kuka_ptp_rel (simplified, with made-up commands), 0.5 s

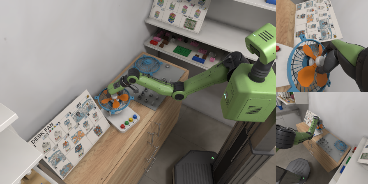R joints 43 1 73 -74 -30, 712 -186 987, 16 -32 -94, 92 39 2, 34, tips 14 13 124, 15 80 125, 6 43 74, -10 40 66. Torso joints 756. Base. Camera 508 720 2041, 4 -67 -74, -100 -7 1

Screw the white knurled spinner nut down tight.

PTP_REL {A1 -0.28, A2 -0.17, A3 0.25, A4 0.23, A5 -3.97}
GRIP(32.6)
SET_thumb({thumb_x 1.2, thumb_y 1.8, thumb_z 0.0})
SET_index({index_x 0.0, index_y -2.0, index_z 0.0})
